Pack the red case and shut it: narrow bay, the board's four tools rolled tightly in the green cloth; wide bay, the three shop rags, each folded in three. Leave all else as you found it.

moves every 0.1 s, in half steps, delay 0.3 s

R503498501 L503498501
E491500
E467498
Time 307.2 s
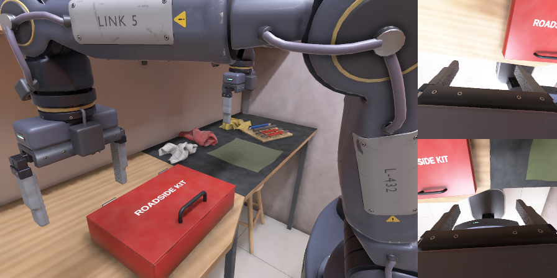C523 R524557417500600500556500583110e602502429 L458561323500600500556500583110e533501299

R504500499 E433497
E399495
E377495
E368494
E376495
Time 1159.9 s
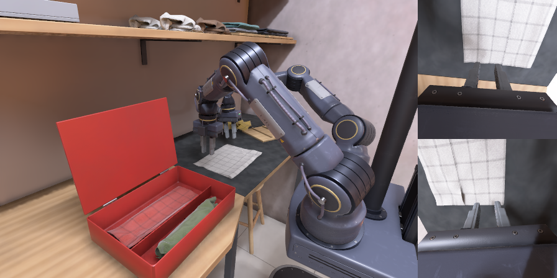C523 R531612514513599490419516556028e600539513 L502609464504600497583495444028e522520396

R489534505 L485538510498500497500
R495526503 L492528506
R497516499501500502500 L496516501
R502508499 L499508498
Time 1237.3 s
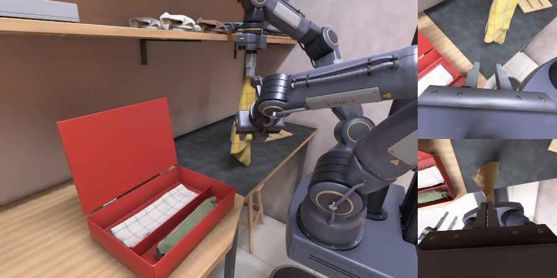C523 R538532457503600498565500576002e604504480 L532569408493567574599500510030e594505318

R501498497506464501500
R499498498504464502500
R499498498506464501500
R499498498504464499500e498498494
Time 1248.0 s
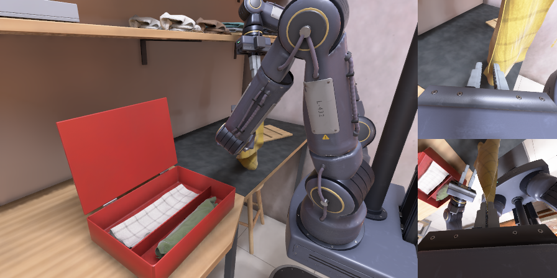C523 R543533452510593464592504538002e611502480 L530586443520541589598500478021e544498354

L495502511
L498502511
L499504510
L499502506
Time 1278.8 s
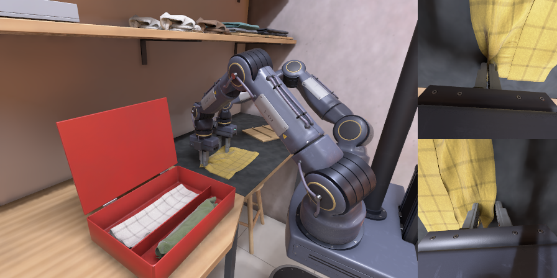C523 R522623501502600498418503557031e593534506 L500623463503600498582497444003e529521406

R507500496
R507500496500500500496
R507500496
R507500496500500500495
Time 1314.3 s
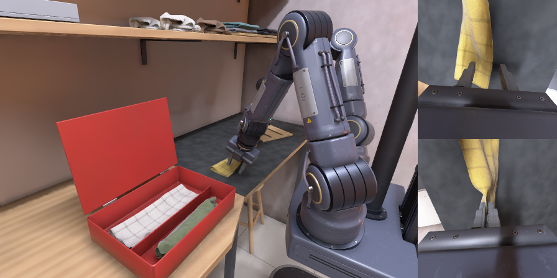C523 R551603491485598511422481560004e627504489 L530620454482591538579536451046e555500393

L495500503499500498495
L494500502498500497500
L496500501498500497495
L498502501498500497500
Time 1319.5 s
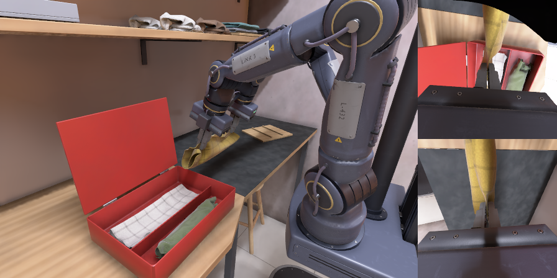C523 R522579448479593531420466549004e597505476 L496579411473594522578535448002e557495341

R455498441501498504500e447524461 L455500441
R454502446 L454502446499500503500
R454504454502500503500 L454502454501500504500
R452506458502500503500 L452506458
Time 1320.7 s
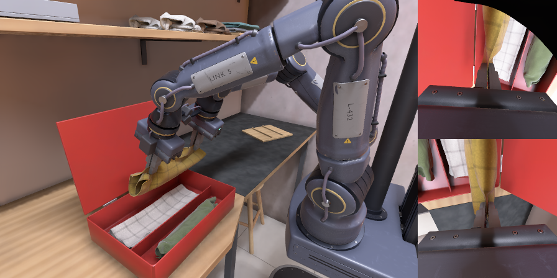C523 R491583418476591533421462547004e567521449 L465583380470592525577539449002e552496344

R469524487 L471522489
R480530499501500502500 L481530496
R486534505 L485534503
R487538509 L488536508
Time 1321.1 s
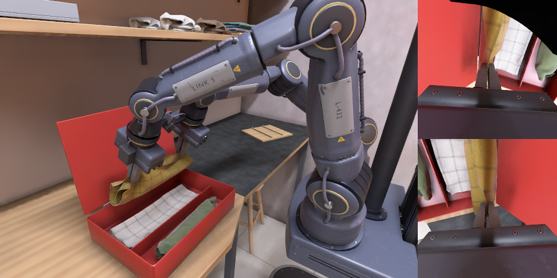C523 R482586413474591533421461547004e561530439 L457585375469591526576540449002e545498349

R488536508 L488534508
R493522504 L493520504
L499506503
hold
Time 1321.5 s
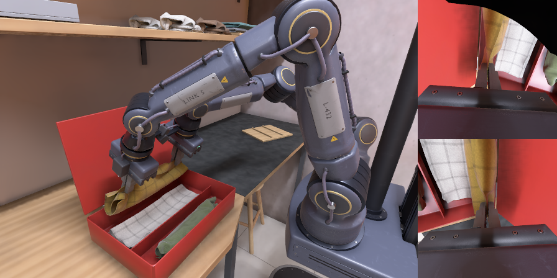C523 R478594413474591534421460547004e558535437 L452594376468591525576540449002e539500352

hold
hold
hold
R504498502 L503496501
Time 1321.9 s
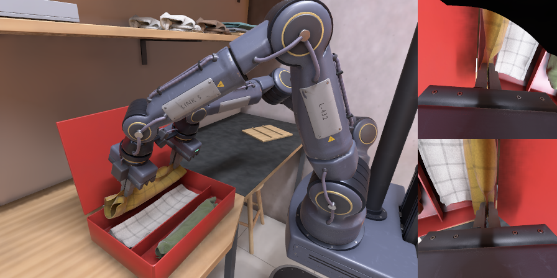C523 R477596414474591534421460547004e557536437 L451596376468591525576541449002e537501353

R505496504 L504496502
hold
hold
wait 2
R508508497499500503500 L506506498
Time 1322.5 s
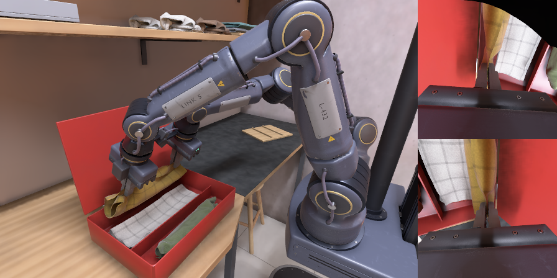C523 R477596414474591534421460547004e558536438 L452596376468591525576541449002e537501353

R511518495498500504500e497502514 L511516495
R513522494497500502500 L512520492
R514522495497500502500 L512522492
R512520497 L511520495
R512520497498500501500 L511520495
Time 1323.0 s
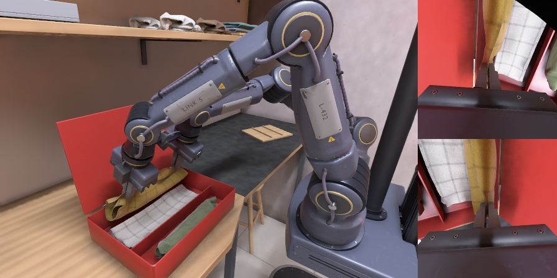C523 R478598413473591533422459548004e558536439 L453598375468591525576541449002e537501353

R509520496 L509518496
R509520496 L509518496
R509520496 L509518496
R509518496 L509518496
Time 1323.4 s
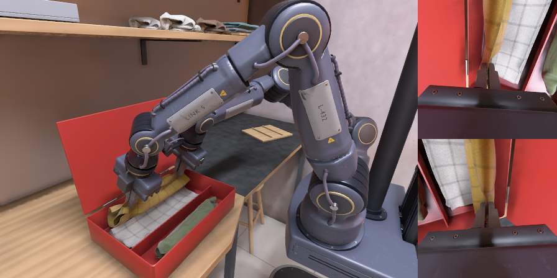C523 R480603412472591531422460548004e558535441 L454603374468591525576541449002e536502352

R511516495 L511516495
R513516494 L512516492
R514516493 L513514491
R513516491 L513514494
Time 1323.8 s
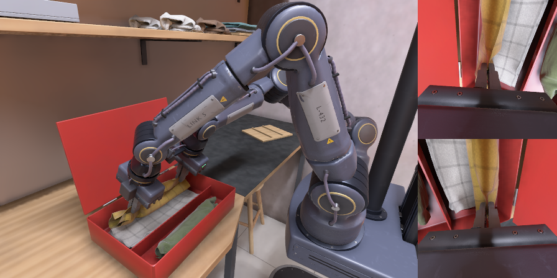C523 R481607411472591531422460548004e557536441 L456607373468591525576541449002e534502352

R514514493 L514514493
R514514493 L514514493
R516512492 L516512492
R518512490 L518510490
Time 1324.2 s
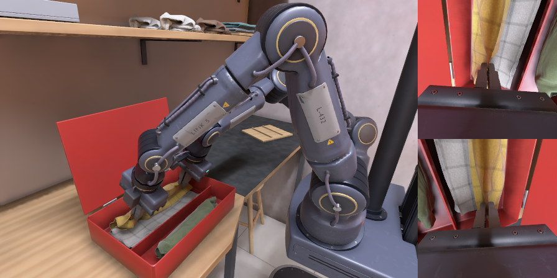C523 R484611410472591531422460548004e557536441 L458611372468591525576541449002e534503351

R518510490 L518510490
R516510492 L516510492
hold
R506500498 L506500498
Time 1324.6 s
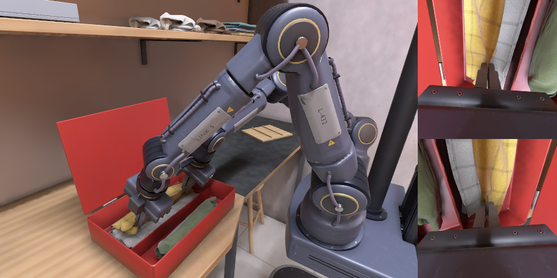C523 R487614408472591531422460548004e557536441 L461614370468591525576541449002e534503349

R503498501
hold
hold
hold
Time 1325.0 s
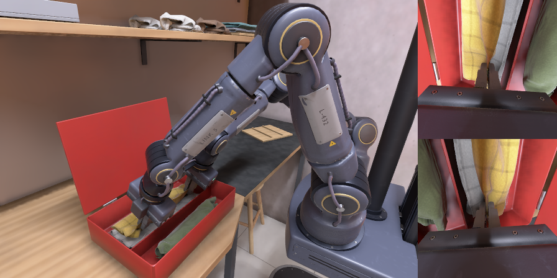C523 R488615407472591531422460548004e558536440 L462615369468591525576541449002e534503348

R506500498501498502500 L506498498501500502500
R509500496502498503500 L509500496502500503500
R510500493503500505500 L510500493503500505500
R510500493503500505510 L508500494503500505510
R506498498502500503504 L506498498502500503506
R501496502501500502509 L501496502501500502511
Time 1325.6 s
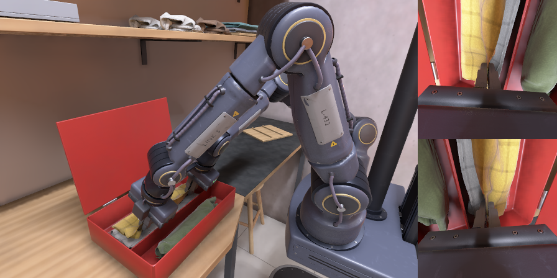C523 R489615406471590532422459547004e558535440 L463615368467591526576542450002e534503347

R498496504 L496494505
R497496502500500500509 L496494505500500500511
R498496504 L498494504
R499494503498500501504 L499494503500500500514
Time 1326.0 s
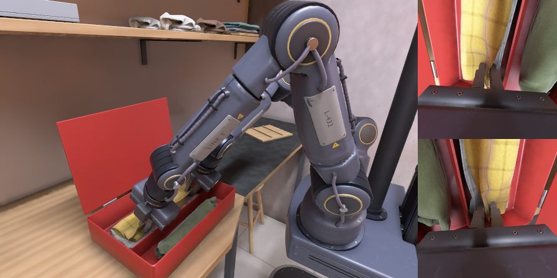C523 R489615406469589533423456547006e558534439 L464615368465590528575544450007e535503346

R503484501 L504484499
R509472496 L509474496
R513466494 L513468494
R512468492 L513468494
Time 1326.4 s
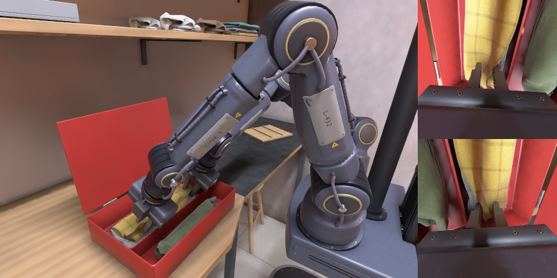C523 R489615406469589533423456547021e558534439 L463614368466590528575544450021e535503346

R512470492500500500503e504492502 L513468494
R513468494 L513468494500500500504
R512468497499500498500 L511468495499500498500
R511470495499500498503 L509470496498500497506
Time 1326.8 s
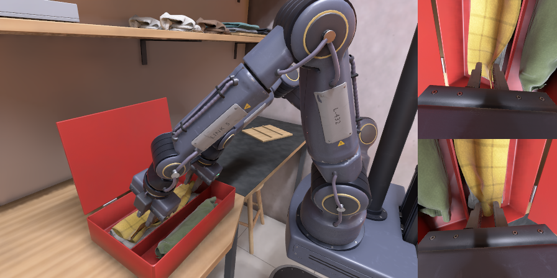C523 R490608405469589533423456547024e560531439 L465608367466590528575544450021e540501345

R509472496498500497500 L508472497498500497500
R508474497497500495503 L507474496497500495508
R506476498496500493500 L506474498496500493500
R506478498496502493500 L506476498496500493500
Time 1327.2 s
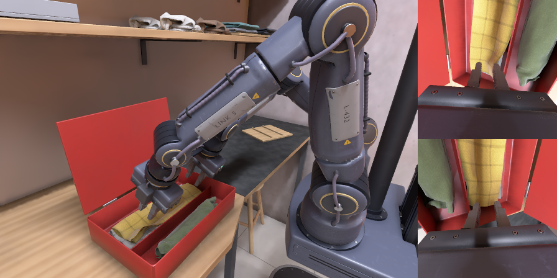C523 R492602404470590532423457547027e562529440 L467602366467590527575542450027e545498344

R504486499 L506484498
R503492501499500498500
hold
hold
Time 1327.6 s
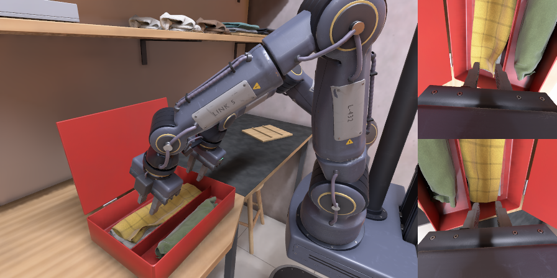C523 R493598403474592529422462549030e562528441 L467598365471592524577538449030e548498343

R514476524486500505500 L491504501495500496493
R525454548471500507500 L479510502493500493485e465508531
R529440565462498509500 L475512505492500491500
R530442559464498507497 L475510502490500492479
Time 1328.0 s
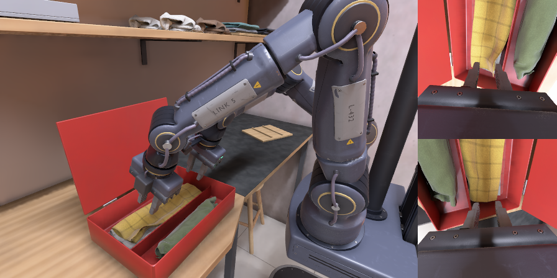C523 R493597403474592528421463549030e562528441 L467597365471593524577538449030e548497343

R529440558464498507497 L476510497490500492500
R526442557464498507497 L477512498492500491492
R514450553464498507500e555498593 L477514501493500493500
R500460543465496509500e543512582 L479516502494500494500
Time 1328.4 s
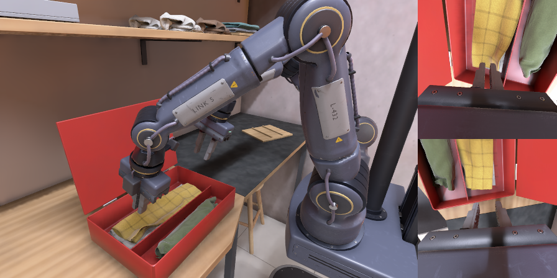C523 R498587414469595507422471556030e573518463 L462600365476595519579530447008e541499349

R487470535465496512500e531522571 L487520499494500494500
R480474531466494513500 L494526499495500496500
R474474530467494515500 L500530500
R472474531467496515500 L501532502499500498500
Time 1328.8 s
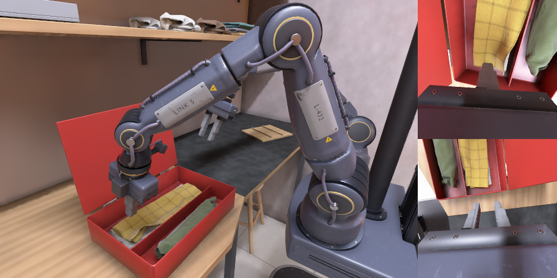C523 R500576426463590479423482561027e585516482 L457604365483598513581522445000e533503354

R475474531467494515500 L503532501498500497500
R474474532464494515500 L503530498
R475474531464494515500 L508520497
R476474528467494515500 L513510494
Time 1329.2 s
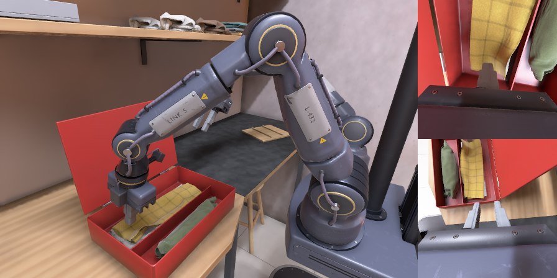C523 R495571432455578457422489562027e589523494 L456611365485598511581519445000e529506357

R475474527467496515500 L514502493
R473478521466498513500 L513502491
R472482516465498512500 L513502491
R472486512465500512500 L514502493
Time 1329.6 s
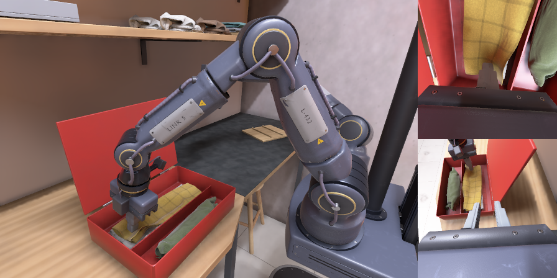C523 R489566438450560438420496560027e590535505 L457615364486598510581518445000e527507357

R472486509466502513500 L513502494
R473488506466502513500 L512502492
R473488506465500512500 L510500493
R473488506465500512500 L511500495
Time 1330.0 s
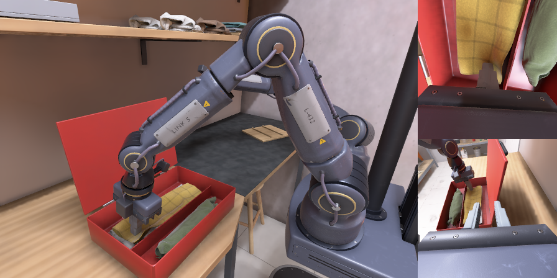C523 R483562441446538425420504559027e588549511 L460616363485598510581518445000e528506356

R472486509465500512500e474590493 L511500495
R475488510466500511500 L510500493
R486492505478500507500 L507500496
L504496499500500500510
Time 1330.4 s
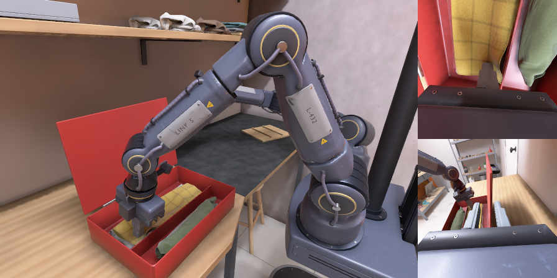C523 R476560443444513419419512558027e584565513 L462616361485598510581518445000e529506355

L503478501501500502507
L501460502502500503510
L504450502502500503500
L506448506502500503509
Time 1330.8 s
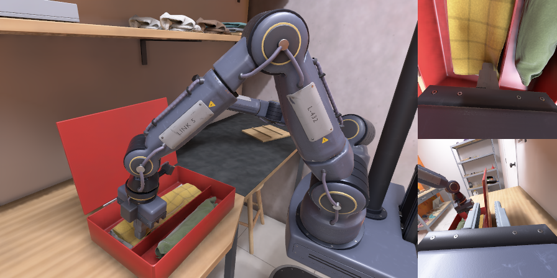C523 R473559444443500418419516556027e581577511 L463616361486598510581518445000e529505354

L514448507502500503500
L526446509502500503513
R503498501 L532446512
L533444514501500502505
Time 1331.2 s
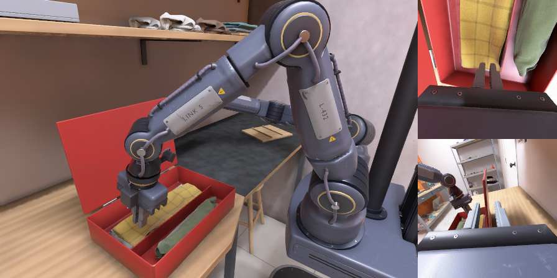C523 R473559444443501418419516556027e581577511 L463607361483598512581520445008e535502352

L535444513501500502500
L534446511501500502506
L534446511501500502500
L532450512
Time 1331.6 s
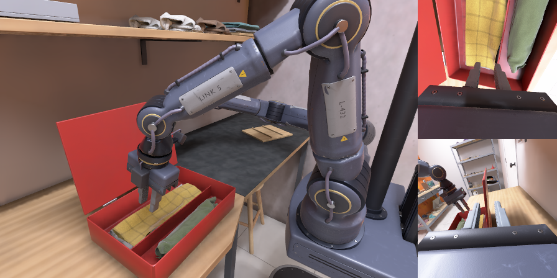C523 R473559444443501418419516556027e581577511 L469595364481597513580523445026e546497347

L523466509
hold
hold
hold
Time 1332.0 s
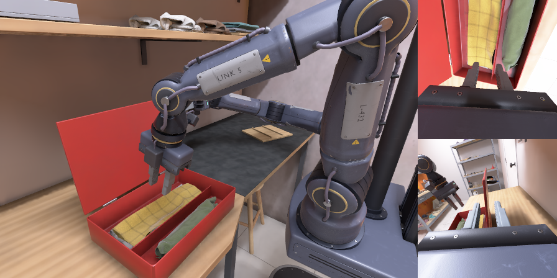C523 R474559444443501418419516556027e581577511 L476584366480597514580524445032e556496340

L502498499
hold
R498498494 L511480502499500498500
R490498482 L529446507494500492500
R485498471498500501497 L542420508492500488500
